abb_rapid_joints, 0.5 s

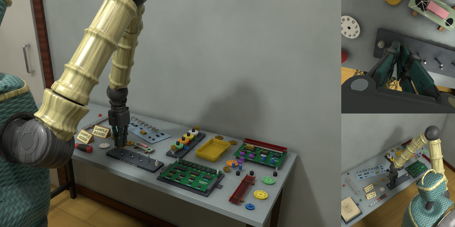R joints 148 14 21 132 -50 -29 64, 536 -133 69, 1 1 -100, -12 -99 -1, 7. Torso joints 546. Base. Camera -483 -908 715, 82 43 -38, 46 -89 0
MoveAbsJ [147.9,14.1,20.7,132.4,-50.4,-29.3,64.1], vmax, fine, tool0;
g_MoveTo 6.8;
Set_torso [546.0];
Set_base [0.0,0.0,0.0];

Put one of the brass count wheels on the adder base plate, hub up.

MoveAbsJ [146.8,12.9,19.9,132.4,-51.0,-27.5,64.7], vmax, fine, tool0;
g_MoveTo 0.0;
Set_base [0.2,0.0,0.0];
